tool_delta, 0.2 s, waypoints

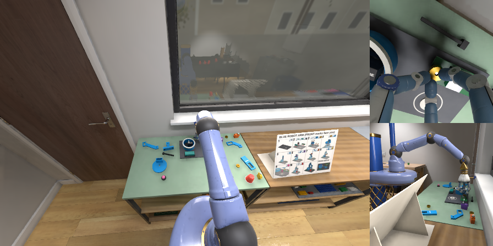R 130 766 658, 3 100 8, 100 -3 2, 8, tips 0 -10 143, 16 12 146, -6 3 141. Base. Camera 1622, 0 66 75, 100 0 0

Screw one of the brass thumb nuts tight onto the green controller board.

R497502508500497503492t500501500i488491494m501500499 B500501501
